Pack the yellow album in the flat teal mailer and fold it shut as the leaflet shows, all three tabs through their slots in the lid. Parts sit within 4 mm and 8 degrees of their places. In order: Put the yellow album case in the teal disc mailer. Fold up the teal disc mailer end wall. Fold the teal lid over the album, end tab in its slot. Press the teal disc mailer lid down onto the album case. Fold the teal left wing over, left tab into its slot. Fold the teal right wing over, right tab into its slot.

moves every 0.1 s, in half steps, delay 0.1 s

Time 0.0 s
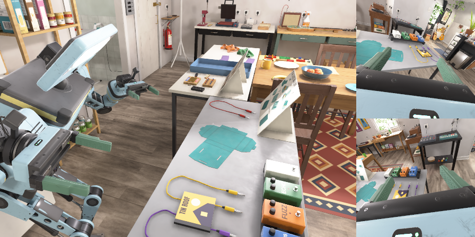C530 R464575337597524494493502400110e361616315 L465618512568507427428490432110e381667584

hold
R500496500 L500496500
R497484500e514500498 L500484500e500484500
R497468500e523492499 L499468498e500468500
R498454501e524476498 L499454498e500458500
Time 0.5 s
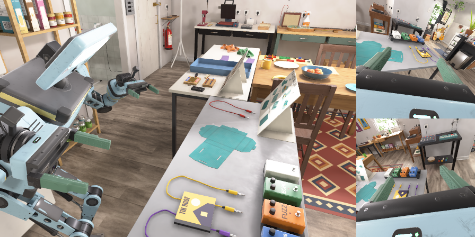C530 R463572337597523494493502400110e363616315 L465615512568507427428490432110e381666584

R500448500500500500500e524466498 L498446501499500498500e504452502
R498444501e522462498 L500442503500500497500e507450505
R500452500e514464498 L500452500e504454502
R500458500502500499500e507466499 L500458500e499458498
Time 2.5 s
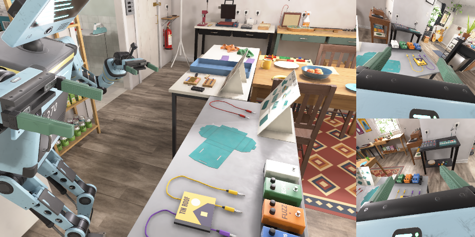C530 R463545337597524493493502400110e370592315 L465588511567507426427491432110e378634583

B510514483
B513518478
B516521474
B518524470
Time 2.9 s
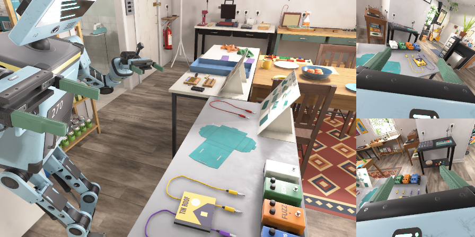C530 R460544338596524487486502401110e365592322 L474588512562507422423491437110e393634589

B520526467
B522529463
B524531460
B526533458
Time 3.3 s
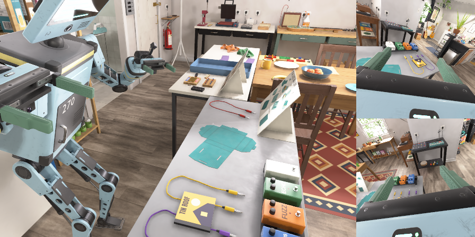C530 R455544340594524477476502403110e359592334 L488588511553507416416491446110e416634596

B527535456
B528536454
B529537453
B529537453
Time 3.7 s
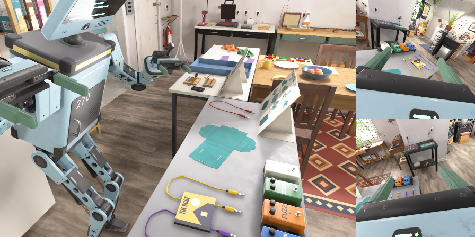C530 R450544342591524465464502407110e355592346 L503588508543507410410491457110e438634601

B529538452
B528537453
B528536454
B527535456
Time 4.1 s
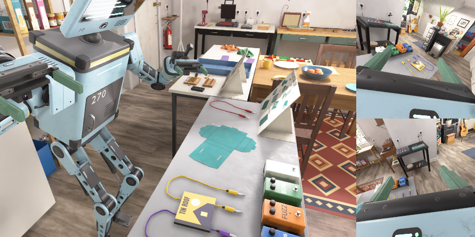C530 R445544346585524453451502413110e351592364 L521588503530507405405490470110e469634604

B526534458
B524531461
R499500498 B522529463
B520526466
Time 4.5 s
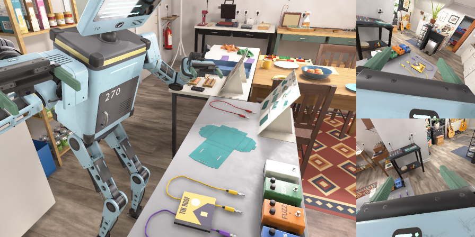C530 R441544350578524443441502420110e350592380 L536588496517507402402490482110e498634603

B518523470
B515520475
B512517479
L497498500 B510514483
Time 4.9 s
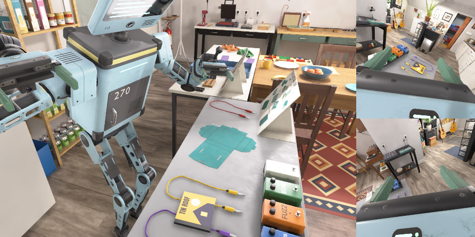C530 R438544353573524436434502425110e350592391 L545588490509507401401490490110e518634599

B507510487
B504506492
hold
hold
